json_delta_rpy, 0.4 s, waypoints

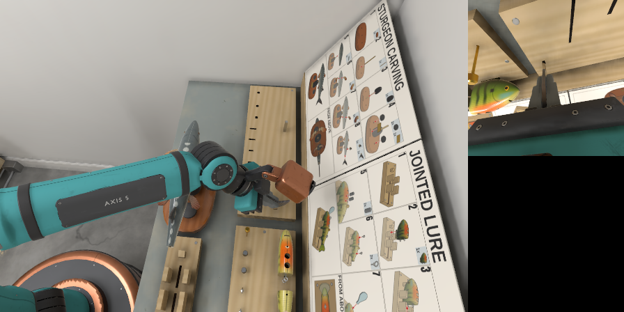R 661 -439 934, 29 -55 -78, 89 46 1, 4. Base. Camera 390 -524 1645, 40 30 -87, 56 -83 -3

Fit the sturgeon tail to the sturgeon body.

{"arm": {"position": {"x": -59.7, "y": 26.3, "z": 39.3}, "rotation": {"roll": 22.7, "pitch": -11.1, "yaw": -18.7}, "grip": 0.00}}
